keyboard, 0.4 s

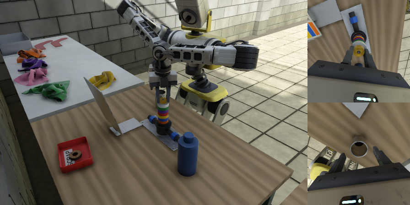R 20 523 1040, 0 100 0, -100 0 8, 82. L 25 470 820, 0 100 0, 99 0 11, 31. Base. Camera 644, -2 51 86, 100 3 0

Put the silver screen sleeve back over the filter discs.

L> e46 x31
